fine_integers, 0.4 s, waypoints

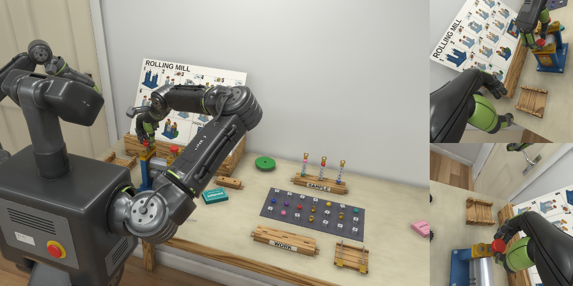R 457 35 182, 1 1 -100, 53 85 1, 18, tips 11 32 124, 25 65 125, 5 66 125, -10 42 57, -22 42 51. L 455 262 272, 0 0 -100, -71 70 0, 35, tips 15 -22 124, 24 -71 125, 6 -72 125, -10 -40 66, -21 -39 59. Base. Camera -484 -546 821, 81 29 -51, 35 -94 2
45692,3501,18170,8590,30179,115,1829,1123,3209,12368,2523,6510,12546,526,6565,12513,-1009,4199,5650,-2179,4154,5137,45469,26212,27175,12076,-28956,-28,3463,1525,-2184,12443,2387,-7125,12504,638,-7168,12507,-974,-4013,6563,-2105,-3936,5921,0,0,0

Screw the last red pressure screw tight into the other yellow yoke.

45726,3547,18401,7082,30582,86,2331,1125,2839,12392,2538,6850,12570,519,6895,12549,-1044,4174,5684,-2120,4102,5164,45426,26213,27193,12082,-28972,-20,3496,1510,-2195,12443,2389,-7160,12504,628,-7176,12510,-981,-4010,6570,-2077,-3940,5927,-17,-5,5
